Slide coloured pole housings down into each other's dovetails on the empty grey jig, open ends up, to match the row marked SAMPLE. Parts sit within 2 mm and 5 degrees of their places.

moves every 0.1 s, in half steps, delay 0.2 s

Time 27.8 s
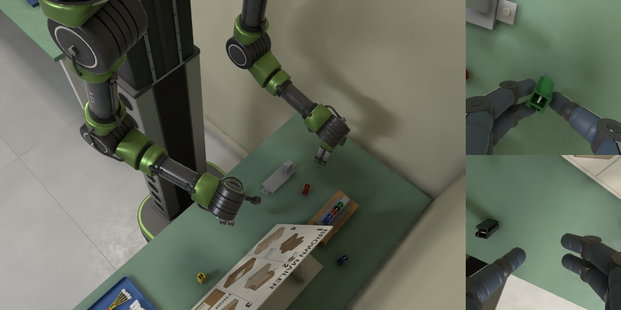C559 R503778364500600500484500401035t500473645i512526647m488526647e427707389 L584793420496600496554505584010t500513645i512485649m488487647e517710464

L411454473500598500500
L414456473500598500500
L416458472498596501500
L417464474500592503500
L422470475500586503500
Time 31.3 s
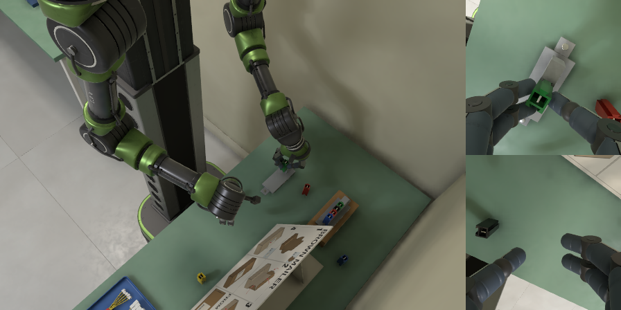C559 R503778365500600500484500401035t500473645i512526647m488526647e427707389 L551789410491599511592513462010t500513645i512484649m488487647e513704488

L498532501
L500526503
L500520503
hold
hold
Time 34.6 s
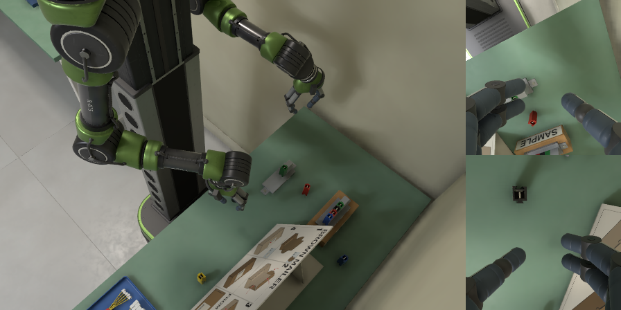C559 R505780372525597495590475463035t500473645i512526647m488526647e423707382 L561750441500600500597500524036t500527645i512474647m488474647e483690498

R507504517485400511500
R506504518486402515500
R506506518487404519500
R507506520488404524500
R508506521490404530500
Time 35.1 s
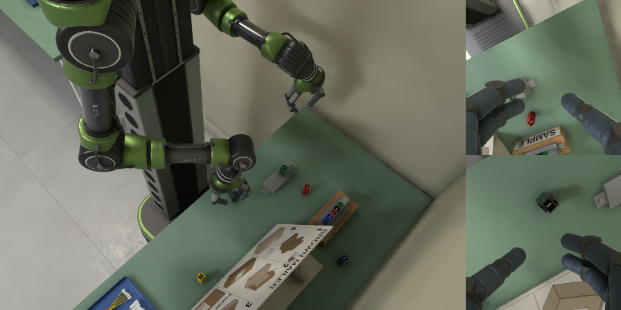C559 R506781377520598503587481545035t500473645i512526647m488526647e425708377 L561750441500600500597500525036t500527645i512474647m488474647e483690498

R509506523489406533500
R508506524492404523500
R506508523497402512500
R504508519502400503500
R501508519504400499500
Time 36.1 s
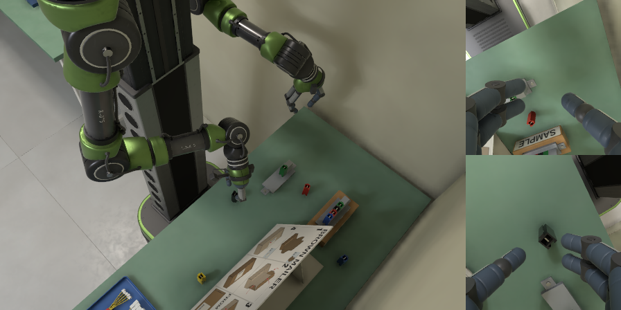C559 R509785386495600502462496592035t500473645i512526647m488526647e428708371 L561749441500600500597500525036t500527645i512474647m488474647e483690498

R500524507503458498500
R501520504502478499500
hold
hold
hold
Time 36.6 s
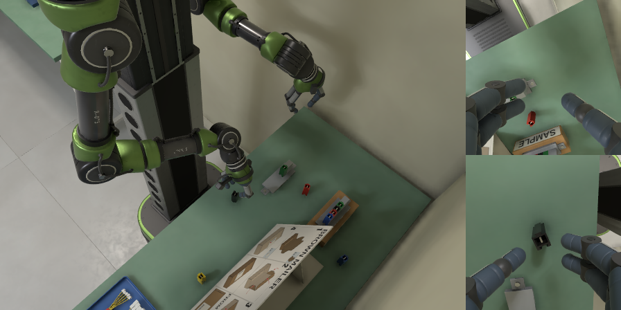C559 R509789388495600502430495571035t500473645i512526647m488526647e423707369 L561750441500600500597500525036t500527645i512474647m488474647e483690498

R500518497503502500500
R500536497503504500500
R500546497
R502542499
R499528498500502500500
hold
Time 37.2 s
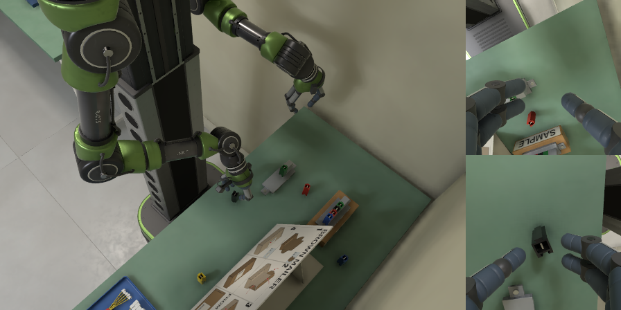C559 R509794388495600503431495572035t500473645i512526647m488526647e425707370 L561750441500600500597500525036t500527645i512474647m488474647e483690498

hold
hold
Rt500508500i500494500m500494500
Rt500507501i500495501m500495501
Rt500508500i500495501m500495501
Rt500507500i500495501m500494500
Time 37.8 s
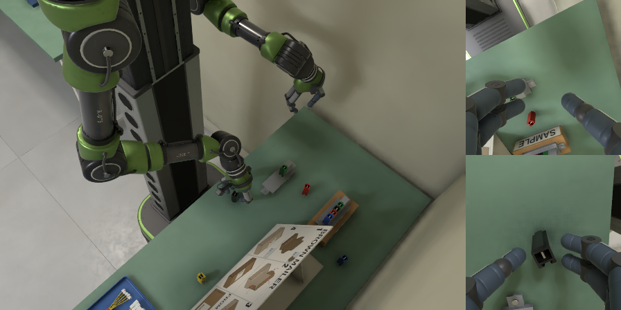C559 R509798388495600503431494573033t500475646i512525647m488525647e426707370 L561750441500600500597500525036t500527645i512474647m488474647e483690498

Ri500495501m500493500
Ri500494500m500493499
Ri500493500
Ri500493499
Rt500502500i500492499
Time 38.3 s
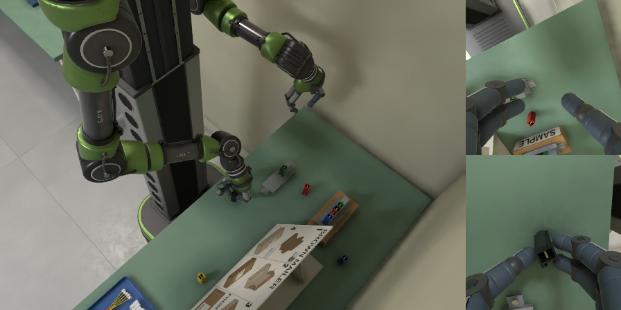C559 R509798388495600503431494573015t500485646i512518648m488516647e426707370 L561750441500600500597500525036t500527645i512474647m488474647e483690498

Rt500503499i500492498
Rt500505498
R500500500t500506497
Rt500507496
Rt500508496
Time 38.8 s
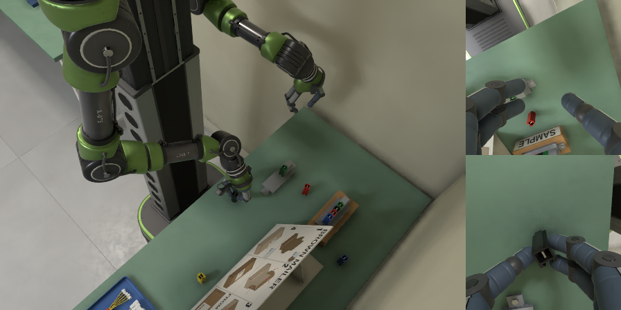C559 R509798388495600503431494573011t500485646i512513648m488513647e426707370 L561750441500600500597500525036t500527645i512474647m488474647e483690498

hold
hold
R502500499
hold
hold
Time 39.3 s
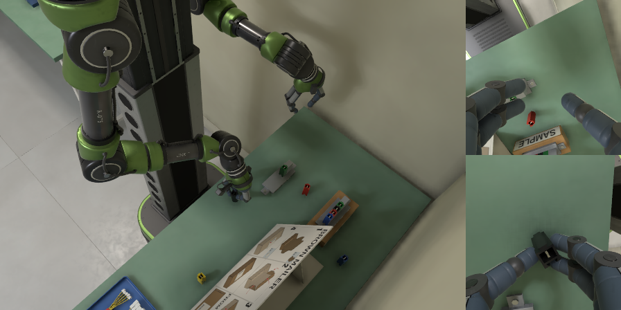C559 R509798388495600503431494573010t500487644i512515649m488513647e426708370 L561750441500600500597500525036t500527645i512474647m488474647e483690498

hold
R504484502499512498500
R509468506497528500500
R520462510496554498500
R528466514493574497500
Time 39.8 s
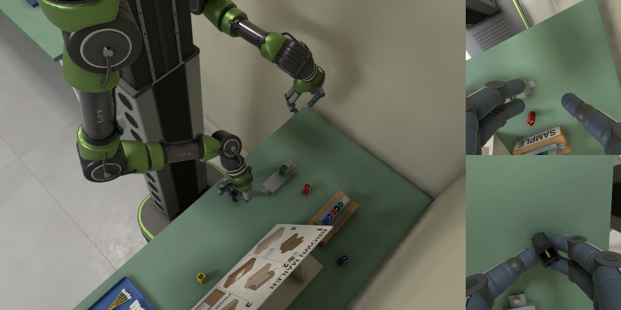C559 R510797388495600503433495574010t500487644i512515649m488513647e426708370 L561750441500600500597500525036t500527645i512474647m488474647e483690498

R533474518492592496500
R537476520492600496500
R537480520494602495500
R537480520495602494500
R536482519500602490500
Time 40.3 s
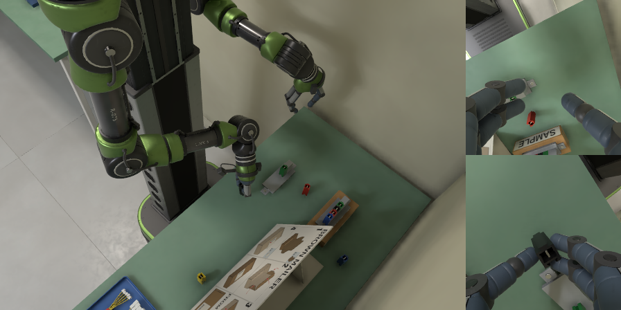C559 R516790391500600500490500599010t500487644i512515649m488513647e437710374 L561750441500600500597500525036t500527645i512474647m488474647e483690498

R536482519505600484500
R533482518511596475500
R533482518516594468500
R530484518519596469500
R531486515520598473500
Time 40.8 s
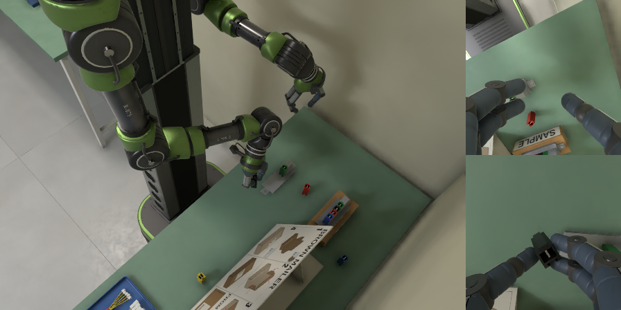C559 R525786396512599500561493579010t500487644i512515649m488513647e450710380 L561750442500600500597500525036t500527645i512474647m488474647e483690498

R531486515519600481500
R532486516517602490500
R533486518516602501500
R536486519513602508500
R539484519509602516500
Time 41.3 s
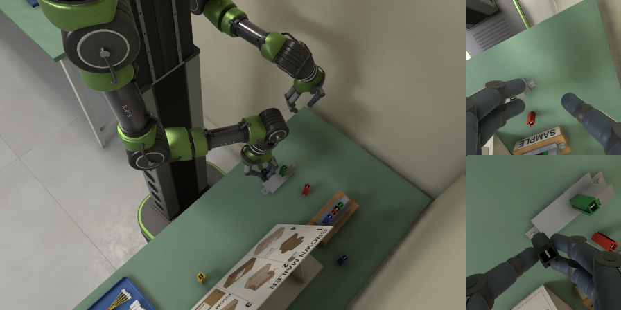C559 R532783400527596497595473515010t500487644i512515649m488513647e451710380 L561750441500600500597500525036t500527645i512474647m488474647e483690498

R541486519506602518500
R540486521507600510500
R536490519508600497500
R530494518508594487500
R526500516508586484500
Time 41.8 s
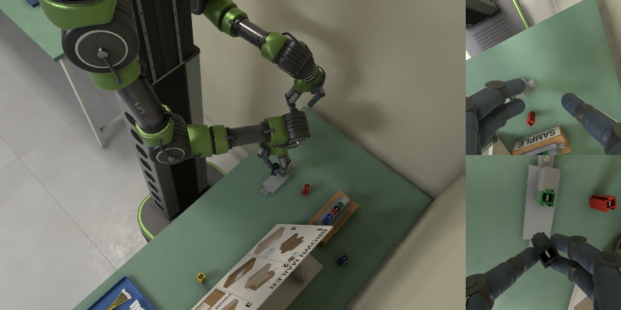C559 R541780404513598488579482442010t500487644i512515649m488513647e464708382 L561750442500600500597500525036t500527645i512474647m488474647e483690498

R518512511508564487500
R513522508506544491500
R505522504503522493500
R503512500500510497500
hold
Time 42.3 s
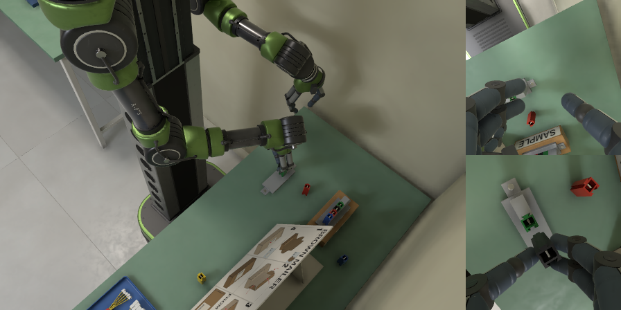C559 R546782407514598485537481409010t500487644i512515649m488513647e462709381 L561750441500600500597500525036t500527645i512474647m488474647e483690498

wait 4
R497500500
hold
hold
R496502505500500497500
R496506508501500494500
hold
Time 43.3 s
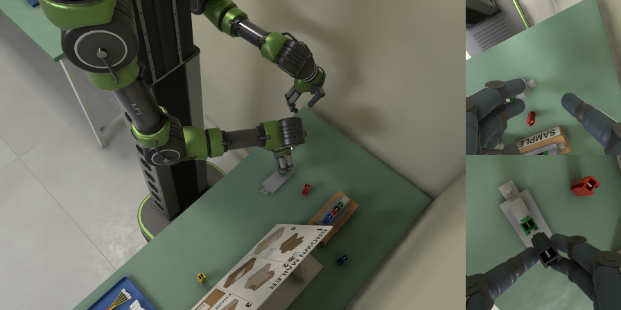C559 R546783407514598485535481408010t500487644i512515649m488513647e461709381 L561750442500600500597500525036t500527645i512474647m488474647e483690498

hold
R498500501499498498500
hold
hold
R500502500
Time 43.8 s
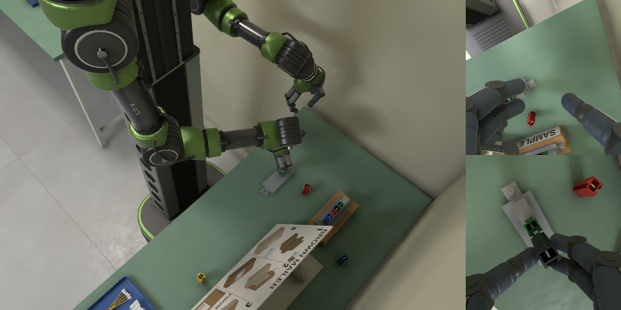C559 R545784408516598485535480408010t500487644i512515649m488513647e460709381 L561750442500600500597500525036t500527645i512474647m488474647e483690498

R500506500
R503506500
R501504502
R501504502
R498508501
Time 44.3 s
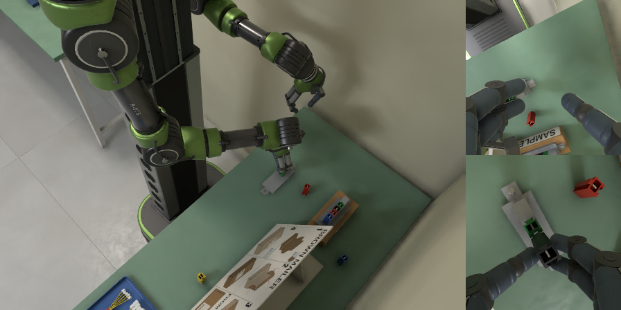C559 R546785408517597485535480409010t500487644i512515649m488513647e460709381 L561750442500600500597500525036t500527645i512474647m488474647e483690498

hold
hold
hold
hold
R499512498
R499524498
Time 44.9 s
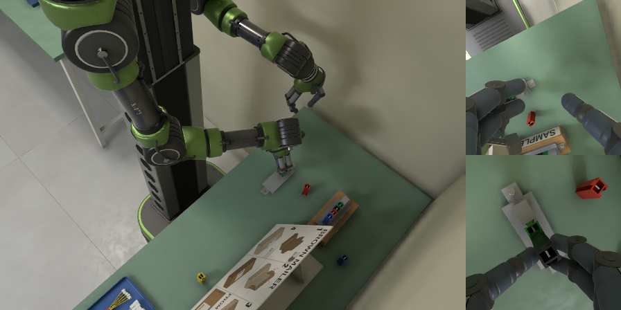C559 R546786408517597485535480409010t500487644i512515649m488513647e461709382 L561750442500600500597500525036t500527645i512474647m488474647e483690498

R500534500
R500534500
R500532500
R500530500500500500500
R500526500
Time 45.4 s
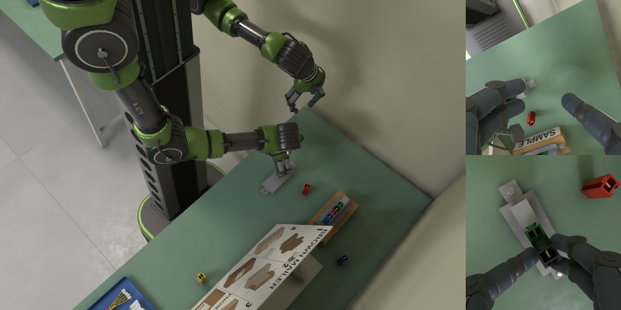C559 R546792408517597485535480409010t500487644i512515649m488513647e462709382 L561750441500600500597500525036t500527645i512474647m488474647e483690498

R500520500
hold
hold
hold
Rt500498502i500493498
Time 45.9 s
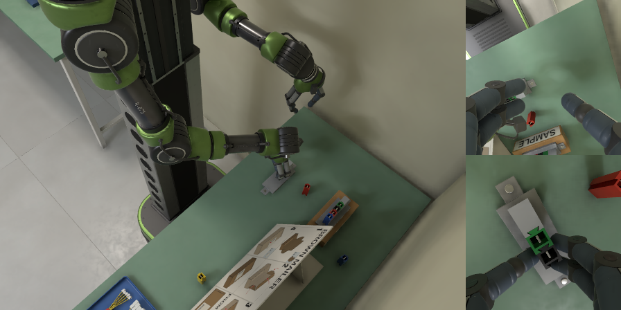C559 R546797408517597485535480409009t500488644i512515649m488513647e465708382 L561750442500600500597500525036t500527645i512474647m488474647e483690498

R500500500t500499500i500498499
R499500498i500501500m500501500
R497496500t500499499i500502500m500503500
R497480500t500498500i500503500m500504500
R497462500t500496500i500504500m500505500
R499452498t500488501i500512498m500510500
R498452497t500490501i500509498m500509500
R499466498i500505498
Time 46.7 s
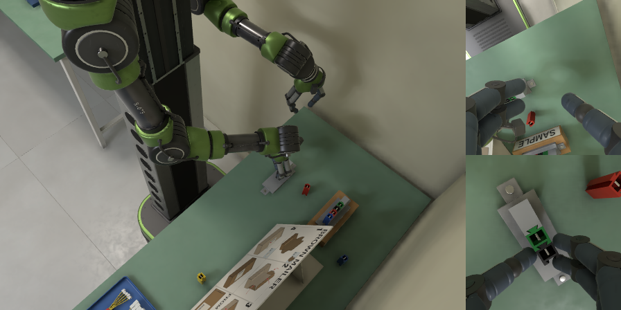C559 R546794408517597485535480409016t500484644i512519649m488517646e463709382 L561750442500600500597500525036t500527645i512474647m488474647e483690498

Rt500497501
hold
hold
R479500481503508500500 L502516476500504500500
R458500459507516503500 L505534449501508502500
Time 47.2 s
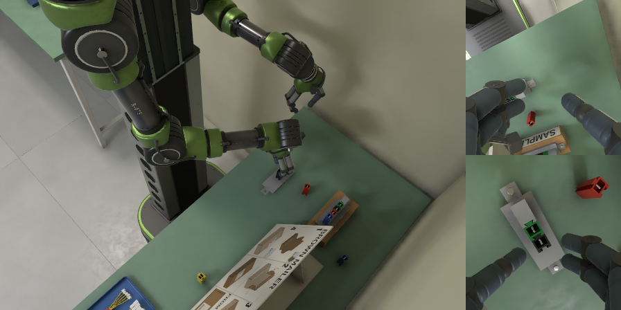C559 R546787408517597485535480409035t500474646i512526647m488526647e461709382 L561750442500600500597500525036t500527645i512474647m488474647e483690498

R432500431511524505500 L510558416501514502500
R417500412514530505500 L512572395501518504500
R403500400514536505500 L515582381501522504500
R396502395513538508500 L516586375501522504500
R394500392513538508500 L516586375500524503500
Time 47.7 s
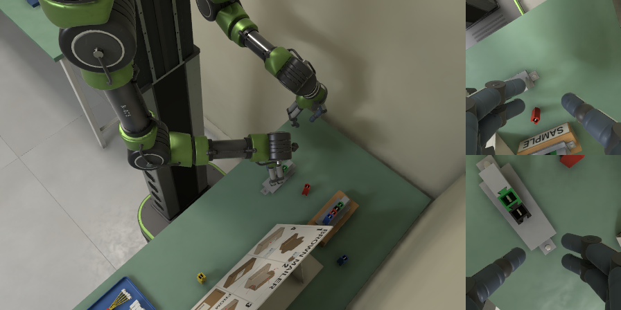C559 R539787400513598488526485405035t500473646i512526647m488526647e450710379 L563756432499600501598500519036t500527645i512474647m488474647e496697496

R395500393511538509500i500499500 L516586379500522503500
R401500401511536509500 L516582389500520503500
R408502411509534509500 L514580403500518503500
R424502426506528508500 L509572431
R442500443505522506500 L505562459498508501500
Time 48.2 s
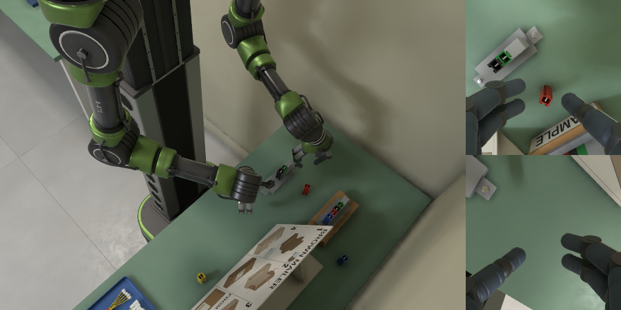C559 R514787375505600497496497400035t500473646i512526647m488526647e431709383 L567778403496600503600504501036t500527645i512474647m488474647e514707478

R465500466 L501538484
L499518496
hold
R498500501498500501500
hold
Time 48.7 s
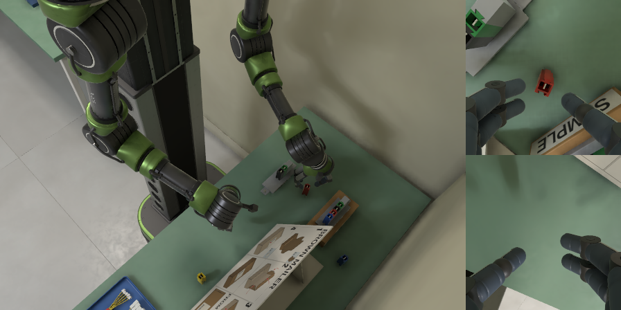C559 R502788363501600501481501402035t500473646i512526647m488526647e428708390 L568789393495600503600505495036t500527645i512474647m488474647e519709468

L500502500
L500518500498498501500
R500498500 L500534500498496501500
L500544500
L500542500
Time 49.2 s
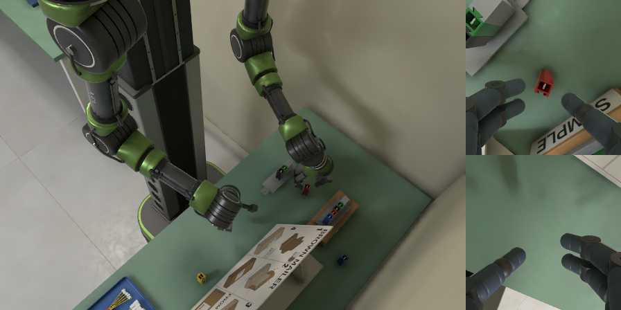C559 R502788363500600500481501402035t500473646i512526647m488526647e428708390 L568790393495600502600505495036t500527645i512474647m488474647e519709468

L498528501
hold
hold
hold
Lt500492500i500506500m500506500
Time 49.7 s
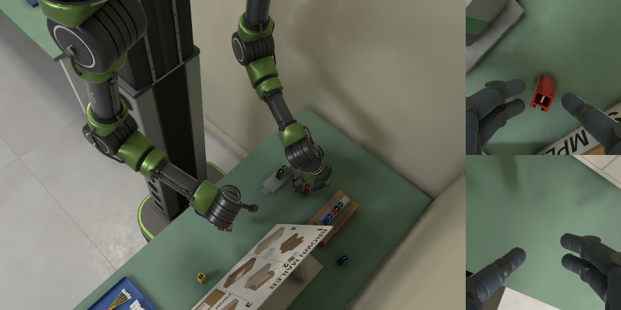C559 R502788363500600500481500402035t500473646i512526647m488526647e428708389 L568798393495600502600505496036t500527645i512474647m488474647e520710465

Lt500493501i500505501m500505501
Lt500493501i500505501m500505501
Lt500492500i500505501m500506500
Li500505501m500507500
Li500506500m500507499
Li500507500
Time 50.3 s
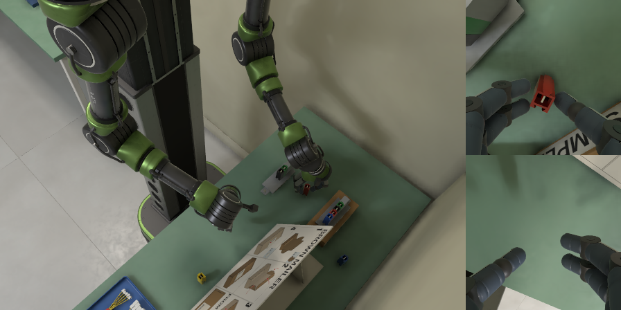C559 R502788363500600500481500402035t500473646i512526647m488526647e428708389 L568798393495600502600505496023t500520646i512479647m488479647e520710465

Li500507499
Li500508499
Lt500498499i500508498
Lt500496498
Lt500495498
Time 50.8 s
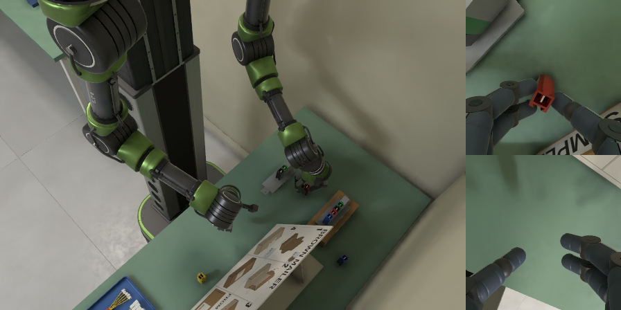C559 R502788363500600500481500402035t500473646i512526647m488526647e428708389 L568798393495600502600505496012t500515646i512486648m488487647e520710465

Lt500493497
L498494501t500493497
L489474505500504500500
L472450513500512500500
L439428525501526502500
